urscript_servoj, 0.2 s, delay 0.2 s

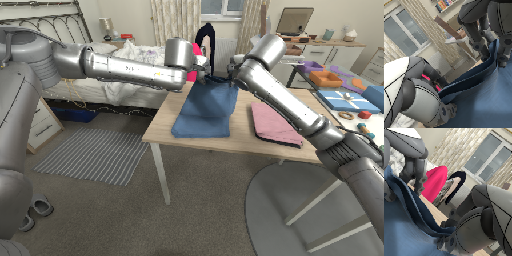R joints 67 31 -39 101 29 -81 48, 770 -48 994, 37 10 -93, 89 24 38, 1, tips 16 37 136, 26 52 135, 8 56 136, -11 52 132. L joints 98 55 -92 108 40 -51 86, 761 67 986, 37 -10 -92, -89 24 -38, 14, tips 18 -48 132, 24 -98 138, 6 -58 138, -11 -76 132. Torso joints 546. Base. Camera 140 14 1254, 75 13 -65, 16 -99 0
servoj([1.1627, 0.5430, -0.6816, 1.7700, 0.5100, -1.4142, 0.8336]) # right
rq_move(253) # right
set_thumb([0.016, 0.037, 0.136]) # right
set_index([0.026, 0.052, 0.135]) # right
set_middle([0.008, 0.056, 0.136]) # right
set_ring([-0.011, 0.052, 0.132]) # right
servoj([1.7049, 0.9622, -1.6029, 1.8777, 0.6920, -0.8957, 1.4933]) # left
rq_move(221) # left
set_thumb([0.018, -0.048, 0.132]) # left
set_index([0.024, -0.098, 0.138]) # left
set_middle([0.006, -0.058, 0.138]) # left
set_ring([-0.011, -0.076, 0.132]) # left
set_torso([0.546])
set_base([0.000, 0.000, 0.0000])

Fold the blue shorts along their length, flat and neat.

servoj([1.2732, 0.4966, -0.6849, 1.5054, 0.6285, -1.3682, 0.7287]) # right
rq_move(255) # right
set_thumb([0.019, 0.064, 0.125]) # right
set_index([0.021, 0.039, 0.130]) # right
set_middle([0.006, 0.048, 0.132]) # right
servoj([1.7651, 0.8714, -1.6230, 1.6511, 0.9600, -0.8284, 1.2788]) # left
rq_move(255) # left
set_thumb([0.019, -0.061, 0.127]) # left
set_middle([0.006, -0.045, 0.132]) # left
set_base([0.000, 0.000, -0.0001])
